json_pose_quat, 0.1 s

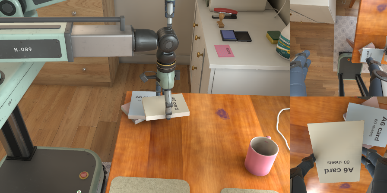R 607 -63 849, 0 0 -100, -22 98 0, 99, tips 0 -60 146, 12 56 147, -12 56 147. L 614 255 1015, 0 0 -100, 0 -100 0, 126, tips 0 75 145, 12 -74 147, -12 -74 147. Camera 609 -828 1479, -7 79 -62, 100 8 -2
{"right": {"position": [0.607, -0.063, 0.849], "rotation": [0.000, 0.111, -0.994, 0.000], "gripper": 0.099, "thumb": [0.000, -0.060, 0.146], "index": [0.012, 0.056, 0.147], "middle": [-0.012, 0.056, 0.147]}, "left": {"position": [0.614, 0.255, 1.015], "rotation": [0.000, -1.000, 0.000, 0.000], "gripper": 0.126, "thumb": [0.000, 0.075, 0.145], "index": [0.012, -0.074, 0.147], "middle": [-0.012, -0.074, 0.147]}}

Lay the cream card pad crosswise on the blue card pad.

{"right": {"position": [0.558, -0.013, 0.846], "rotation": [0.001, 0.042, -0.999, 0.000], "gripper": 0.084, "thumb": [0.000, -0.030, 0.146], "index": [0.012, 0.031, 0.147], "middle": [-0.012, 0.031, 0.147]}}
